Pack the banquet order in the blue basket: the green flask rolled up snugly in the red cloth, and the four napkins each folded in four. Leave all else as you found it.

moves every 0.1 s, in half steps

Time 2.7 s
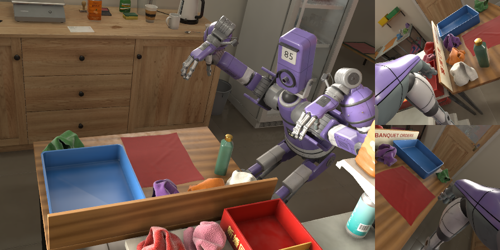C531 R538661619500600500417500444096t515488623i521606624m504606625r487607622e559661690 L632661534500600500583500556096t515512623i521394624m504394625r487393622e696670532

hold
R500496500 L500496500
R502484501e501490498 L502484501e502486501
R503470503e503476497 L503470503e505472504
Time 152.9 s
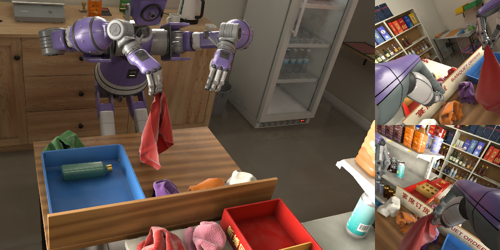C531 R498641535536593496558474423000t514543625i522551626m504546625r488547622e402633582 L543641553481595475505526596000t513459624i522450625m504450625r488450621e579627654

Lt501496498
Lt501496499
hold
hold
Lt501497499
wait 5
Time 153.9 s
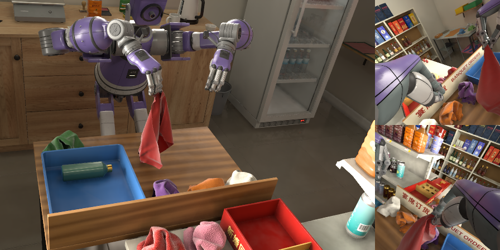C531 R498641535536593496558474423000t514543625i522551626m504546625r488547622e402633582 L543641553481595475505526596000t513459624i522451625m504450625r488450621e579627654

hold
Li501498500
hold
Lt500497499
hold
Li500498500
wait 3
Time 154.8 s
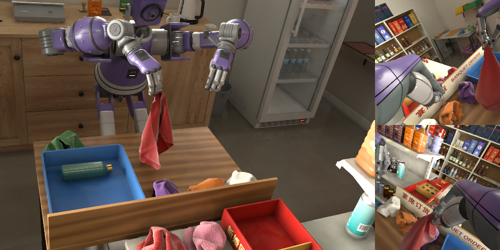C531 R498641535536593496558474423000t514543625i522551626m504546625r488547622e402633582 L543641553481595475505526596000t513459624i522451625m504450625r488450621e579627654

R500492503497490500500 L506510511502500507500i501497500r500499500
R501486508493478499500 L513518522505500512500t501502500i501491502m500496500r500495501
R501482511492472501500 L518522529507500517500t500511500i501486501m500488500r500491500
R501482511492474501500 L516520527505502515500t500517500i501484500m500484500r500487500
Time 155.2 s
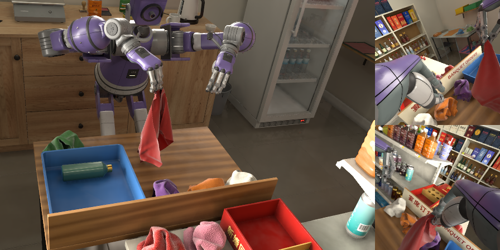C531 R499639537536593497569471433000t514543625i522551626m504546625r488547622e402633582 L545645557473594478503523597008t513465624i523443627m504442625r488443622e582630657

R501482511492474501500 L517522526505502515500t500515500i500483500m500486500r500491499
R502484513492474501500 L516522524505502515500t501508500i499490499r500491500
R502484513493472502500 L514522523505500515500r500494500
R502484513493472502500e510496498 L514522523507500517500t501500500
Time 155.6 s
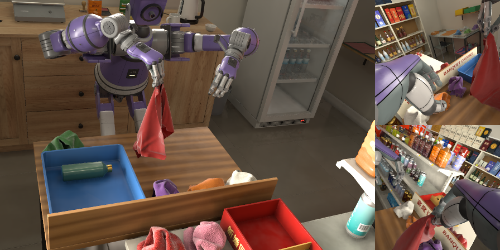C531 R499635539536593498580468449000t514543625i522551626m504547625r488547622e403634581 L548649562463591482501520598030t514476624i522430625m504432625r488432621e586635662

R504486511494474500500t503516494 L510522522507502517500
R502486513493474499500 L510524522505502515500i500501500
R502490513492474501500 L510524519505502515500t500499500
R502490513492474501500 L508522518505500515500t501499500i499501500
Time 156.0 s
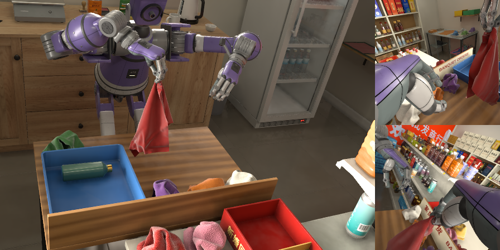C531 R499633542536593499588466467000t514543625i522551626m504547625r488547622e405634580 L549654567453587486501516599029t514476624i522431625m504431625r488431621e588639666

R504490511494474500500 L506522518505500515500
R504492511494474500500 L504522517505500515500
R502490513494472500500 L504524514505502515500
R504492514496472499500 L502524513507500517500
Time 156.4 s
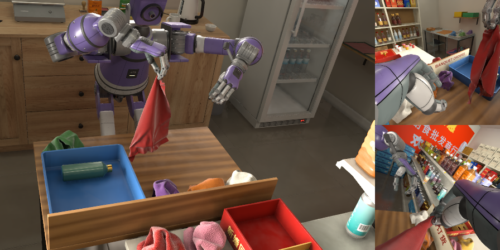C531 R500631545535594503593465486000t514543625i522551626m504547626r488547622e409635579 L550658570444582489499513599029t515475624i521431625m504431625r488431621e590643670

R504492514497472497500 L504526514507500517500
R504494514497472497500 L502524513505500515500
R504494511497474497500 L502524513505500515500
R505494512497474497500 L502524513507500517500
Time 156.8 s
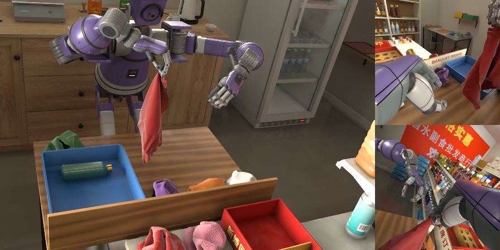C531 R501629547536593507593463505000t513543625i522551626m504547626r488547622e414636578 L550663573435575493498508600029t515475624i521431625m504431625r488431621e591647672

R505494512496474499500 L501524511507500517500
R505494515496472499500e530490499 L501526511505498515500e501510514
R507494514497472500500e533488502 L501526511505500515500
R505496512498472499500e533490502 L501526511505500515500
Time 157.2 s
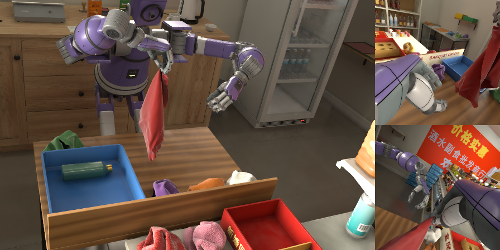C531 R502628551535593512590463524000t513543625i522551626m504547626r488547622e420634578 L550668575427568495497504600029t515475624i521431625m504431625r488431621e592650675

R507496514497472497500 L501526508507500517500
R505498512496474499500 L499524507505500515500
R503498508497484500500 L499516504
hold
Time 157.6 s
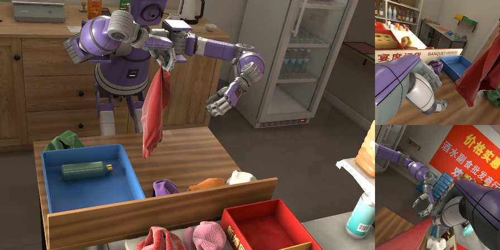C531 R503628553534593515585463538000t513543625i522551626m504547626r488547622e427633578 L549672577421562497497500600029t515475624i521431625m504431625r488431621e592653676

L500500500500500500500
hold
L500500500
hold
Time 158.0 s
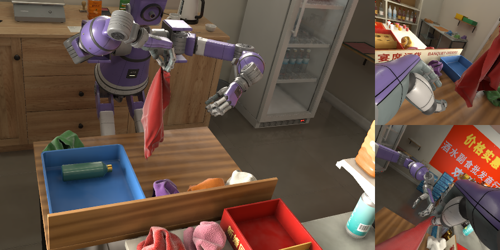C531 R503628553534593515585463538000t513543625i522551626m504547626r488547622e427633578 L549672577421562497497500600029t515475624i521431625m504431625r488431621e592653676

hold
hold
hold
hold
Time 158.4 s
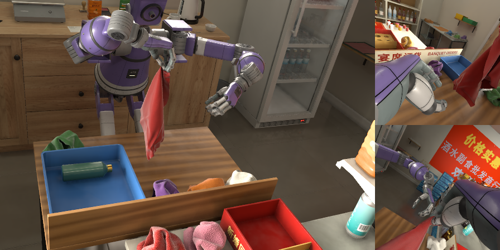C531 R503628553534593515585463537000t513543625i522551626m504547626r488547622e427633578 L549672577421562497497500600029t515475624i521431625m504431625r488431621e592653676

hold
hold
hold
hold
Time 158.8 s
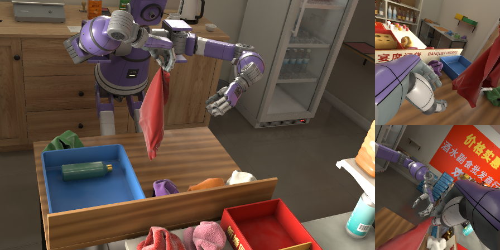C531 R503628553534593515585463537000t513543625i522551626m504547626r488547622e427633578 L549672577421562497497500600029t515475624i521431625m504431625r488431621e592653676

hold
hold
hold
hold
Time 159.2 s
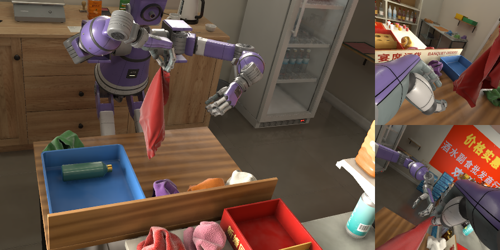C531 R503628553534593515585463537000t513543625i522551626m504547626r488547622e427633578 L549672577421562497497500600029t515475624i521431625m504431625r488431621e592653676

hold
hold
hold
hold
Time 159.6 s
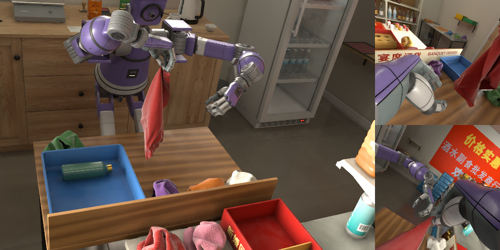C531 R503628553534593515585463537000t513543625i522551626m504547626r488547622e427633578 L549672577421562497497500600029t515475624i521431625m504431625r488431621e592653676

hold
hold
hold
R499500502500508500500 L497504500498496499500
R500500503500518500500 L494508500496494499500
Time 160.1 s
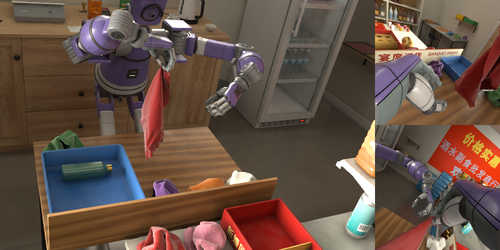C531 R503628553534593514586463534000t513543625i522551626m504547626r488547622e426633578 L549672577422562496495501600029t515475624i521431625m504431625r488431621e592653677

R499500502500524500500 L494510500494494500500
R499500502501524498500 L494512500494494500500
R500500500500522500500 L496512499493492499500
R500500500500522500500 L496510499494492498500
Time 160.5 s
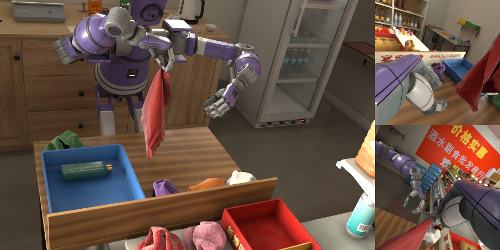C531 R503628553536593508591463520000t513543625i522551626m504547626r488547622e418635578 L548674576422562489490506599029t515475624i521431625m504431625r488431621e593654679

R499498502498524499500 L497512500496494499500
R499500502498524499500 L496512499496494499500
R499500502500522500500 L496512499493492499500
R500500503501522498500 L494510500493492499500
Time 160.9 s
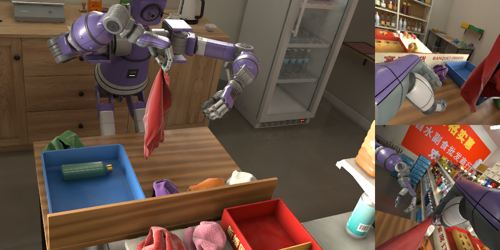C531 R503628553537593502593463505000t514543625i522551626m504547626r488547622e412635578 L547677576424562482485510598029t515475624i521431625m504431625r488431621e593655681

R500500503501524498500e468490509 L494512500493494499500
R500500500500524500500 L496512499494494498500
R500498500500522500500 L496512499496494499500
R502500501500522500500 L496510499494492500500
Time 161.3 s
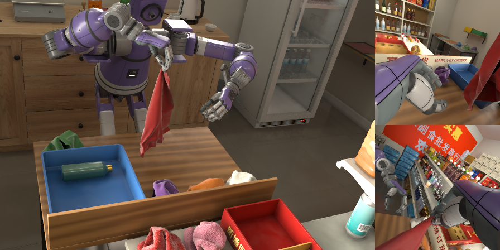C531 R503628553538593496592462489000t514543625i522551626m504547626r488547622e407633580 L546679576425562477481514597029t515475624i521431625m504431625r488431621e593655683

R500500503500522500500 L494512500493492499500
R499500502500524500500 L494512500493494499500
R499500502500524500500 L494510500494494498500
R500500500500524500500 L496510499496494499500
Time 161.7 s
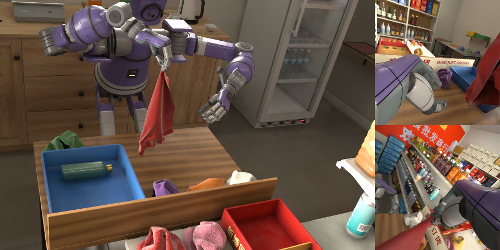C531 R503628553536593490589462476000t514543625i522551626m504547626r488547622e403632582 L545681575427561471477518596029t515475624i521431625m504431625r488431621e593656685

R502498501500524500500 L494512500496492499500
R502498501500522500500 L496512499493492499500
R502500501500522500500 L496510499493494499500
R502500501500524500500 L496512499496494499500
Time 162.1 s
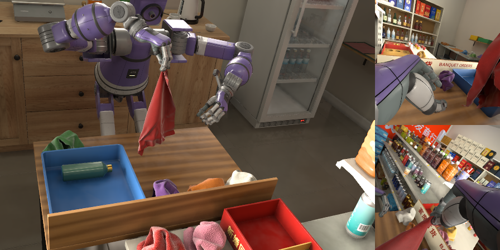C531 R503628553534593484583462459000t514543625i522551626m504547626r488547622e402629583 L544684575429560464472523593029t515475624i521431625m504431625r488431621e593656686

R502500501499524502500 L496512499496492499500
R500500503499520502500 L494510500493494499500
R499500502500512500500 Le500494500
R500500500
